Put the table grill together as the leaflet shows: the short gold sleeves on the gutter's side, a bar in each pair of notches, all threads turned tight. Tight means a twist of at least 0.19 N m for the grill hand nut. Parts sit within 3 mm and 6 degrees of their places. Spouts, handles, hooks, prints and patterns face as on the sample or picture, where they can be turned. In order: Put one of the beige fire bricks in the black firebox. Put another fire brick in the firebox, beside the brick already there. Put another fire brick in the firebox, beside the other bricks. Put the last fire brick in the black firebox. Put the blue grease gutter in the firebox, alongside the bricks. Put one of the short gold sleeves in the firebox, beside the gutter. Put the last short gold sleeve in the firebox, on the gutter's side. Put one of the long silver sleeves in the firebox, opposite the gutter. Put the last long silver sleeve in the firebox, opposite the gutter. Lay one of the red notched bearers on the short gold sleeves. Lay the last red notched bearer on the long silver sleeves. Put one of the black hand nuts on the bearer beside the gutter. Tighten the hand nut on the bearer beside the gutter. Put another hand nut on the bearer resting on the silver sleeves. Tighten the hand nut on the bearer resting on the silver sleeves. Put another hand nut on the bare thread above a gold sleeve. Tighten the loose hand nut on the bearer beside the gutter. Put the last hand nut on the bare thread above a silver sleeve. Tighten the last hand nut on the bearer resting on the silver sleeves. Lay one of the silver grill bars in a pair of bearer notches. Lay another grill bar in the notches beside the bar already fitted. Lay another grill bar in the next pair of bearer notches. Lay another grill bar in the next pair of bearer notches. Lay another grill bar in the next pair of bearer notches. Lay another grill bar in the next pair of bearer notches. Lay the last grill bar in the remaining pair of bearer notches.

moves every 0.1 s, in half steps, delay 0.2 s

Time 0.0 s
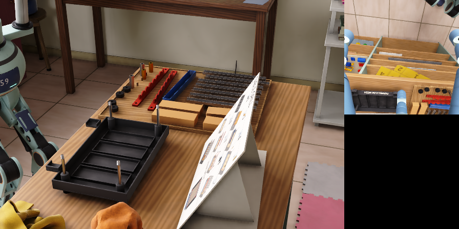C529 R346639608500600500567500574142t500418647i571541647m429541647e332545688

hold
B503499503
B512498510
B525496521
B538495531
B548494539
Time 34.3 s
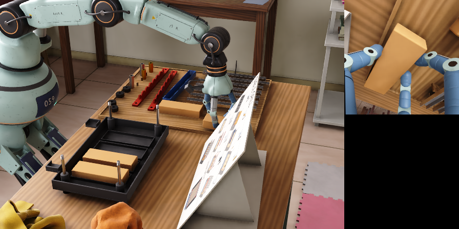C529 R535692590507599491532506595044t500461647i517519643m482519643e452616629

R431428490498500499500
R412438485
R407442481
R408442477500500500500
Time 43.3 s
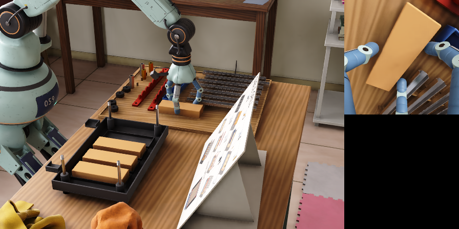C529 R507694617501600499530500595076t500454646i540523647m460523647e440581640

Rt500512500i489494500m510494500
Rt500512500i489494500m510494500
Rt500499500i496498500m510494500
Rt500505499i496495498m504496499
Rt500514496i487489494m512491495
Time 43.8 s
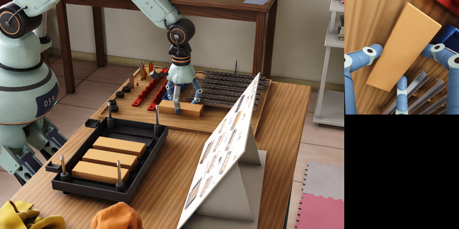C529 R507694617501600499530500595062t500460647i533520647m466521647e440581640

Rt500524493i478485490m518486491
Rt500525492i479484491m519485491
R500498500t500527491i485483493m515484493
R500486500t500525492i485485492m514486493
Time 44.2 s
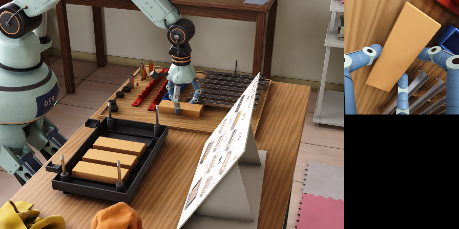C529 R507694617501600499530500595052t500460646i525518644m475519645e440581640

R498468499
R492448491m513486493
R484434479i490485494m510486494
R467434458
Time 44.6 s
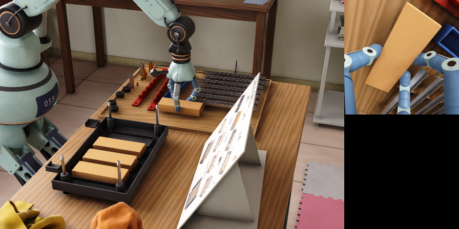C529 R506691617501600499530500595043t500460646i516518643m482518643e439579640

R451440443
R445446435499500502500
R445446432i492484493
R445448432499498502500
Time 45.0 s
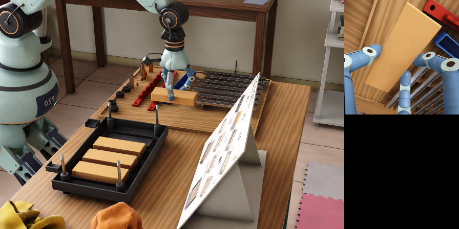C529 R501679610501600499530500595042t500460647i516518643m483518643e431571638

R445448432m508485494
R443450428
R443460428
R440476425i493483494
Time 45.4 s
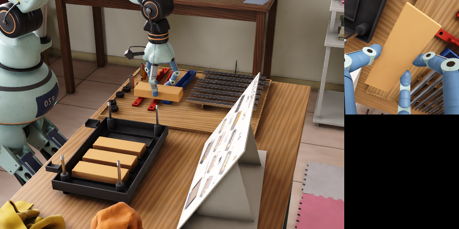C529 R488666593501600499529501596042t500460647i516518643m483517643e422564635

R438496424499498502500
R443524431
R451550440497500500500
R466570459i493482494m507484494
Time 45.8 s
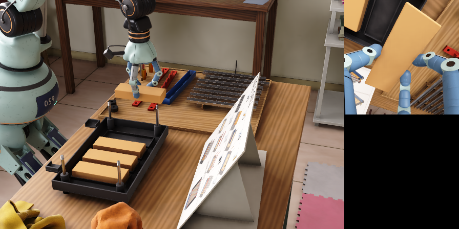C529 R475661577500600499529501596042t500460647i516517643m483517643e416562630

R482576478
R492566491
R497544497
R500520500
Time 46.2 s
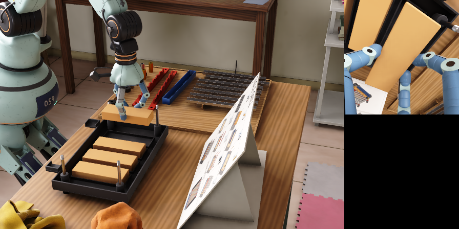C529 R467675568500600498529502596042t500460647i516517643m483517643e417567623

hold
hold
hold
R500510500501498506500i494482494m506483494
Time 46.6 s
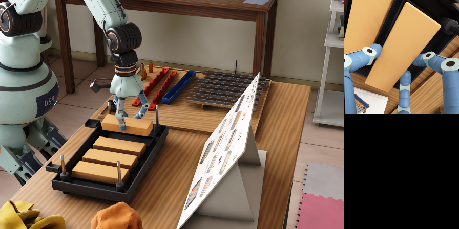C529 R467681567500600498529502596042t500460647i516517643m483517643e418569621

R500522500500498510500
R502526501500500510500
R502524501499500507500
R500520500
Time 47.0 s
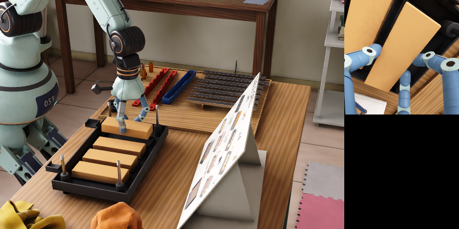C529 R466683567497600498528503596042t500459647i516517643m483517643e420571620

R500518500
R501512498t500526492i495481494m505483495
R504506498
R501506498498500496500
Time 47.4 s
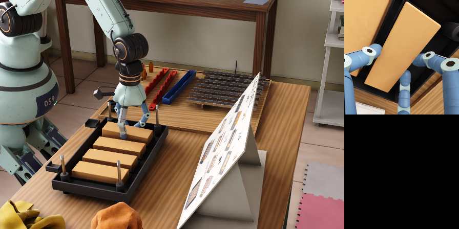C529 R466688567493600498528504596042t500459647i516517643m483517643e422574619

R497508500496500492500
R496508502498500490500
R497506503498500493500
hold
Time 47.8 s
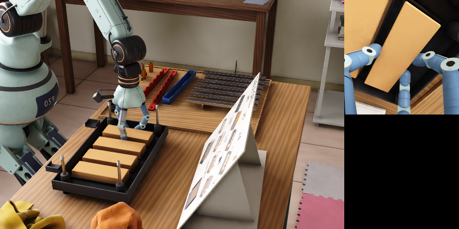C529 R467690567497600496528505596042t500459647i516517643m483517643e422574619

R500500500
hold
Ri496481494m504483495
Rt500520495i495488496m505491497
Rt500507499i499496499m501496499
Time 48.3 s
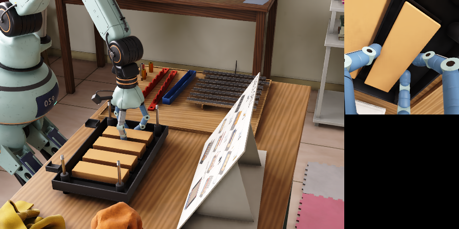C529 R467691567499600495528505596043t500459647i516517643m483517643e422573619

Rt500499500i501500500m499500500
Rt500497500i503501500m497501500
Rt500496499i504502500m495502500
Rt500493499i518506502m483506502
Rt500493500i519505503m482504503
Ri514502502
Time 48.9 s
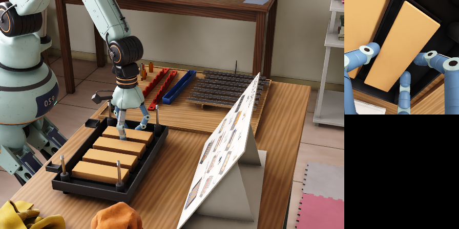C529 R467691567499600495528505596049t500455647i518518643m481518643e422573619

Ri506500501
Rt500495500m498500501
R498500496i501500501
hold
R498498496t500494500i501500500
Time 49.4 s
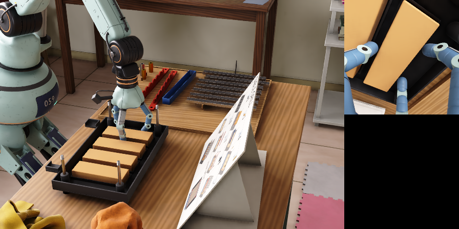C529 R467691568499600495528505596073t500453646i536522646m463522646e422573619

R500488497t500493501
R500474497
R500468497
R500470497t500496500
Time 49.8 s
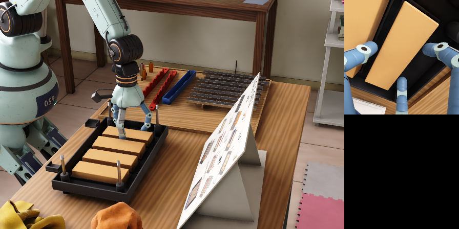C529 R467689567499600495528505596075t500450647i537522646m463522647e421573620

R500482500t500498500
R500494500t500506500
Rt500510500
R500500500
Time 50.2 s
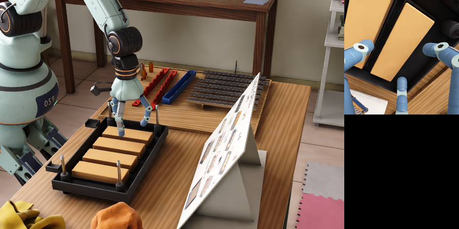C529 R466684567500600495528505596078t500446647i538522646m463522647e419570621

hold
R500498503t500506499i495497500m504497500
R501484506500502500500i492495500
R503472513501508498500t500505500i496497500m504497500
